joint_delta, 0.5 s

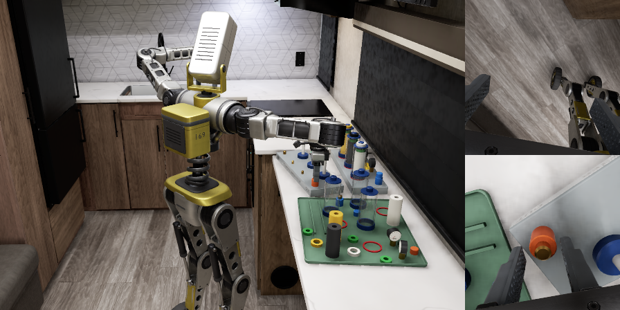R joints 98 74 -114 123 -97 75 -82, 346 -307 79, 0 0 -100, 75 66 0, 39. L joints -7 116 17 106 117 -91 22, 359 395 296, 0 0 -100, 0 -100 0, 110. Torso joints 478. Base. Camera -1020 -1314 862, 62 69 -38, 74 -67 -1

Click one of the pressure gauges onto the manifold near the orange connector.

R581635585479558652490500
